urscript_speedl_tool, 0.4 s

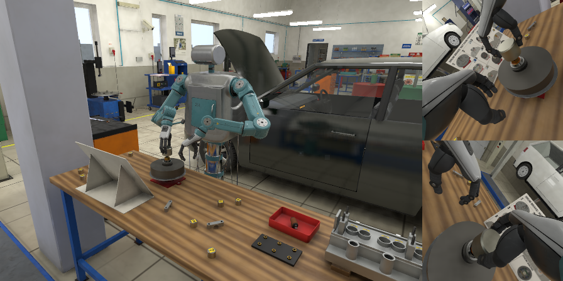R -252 523 1426, 0 100 1, -22 1 -98, 50, tips 15 9 124, 23 75 125, 7 74 125. L -118 540 1353, 0 100 0, 94 0 34, 42, tips 15 -18 124, 24 -75 125, 7 -75 125. Base. Camera 715, 0 31 95, 100 -1 0

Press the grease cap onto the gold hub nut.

speedl(in_tool([0.001, 0.002, 0.007, 0.00, 0.00, 0.00]), a=5) # right
rq_move(161) # right
set_thumb([0.000, 0.000, 0.000]) # right
set_index([0.000, 0.000, 0.000]) # right
set_middle([0.000, 0.000, 0.000]) # right
speedl(in_tool([-0.090, 0.072, 0.012, 0.02, 0.00, -0.55]), a=5) # left
rq_move(143) # left
set_thumb([0.000, 0.000, 0.000]) # left
set_index([0.000, 0.000, 0.000]) # left
set_middle([0.000, 0.000, 0.000]) # left
set_base([0.000, 0.000, 0.000])
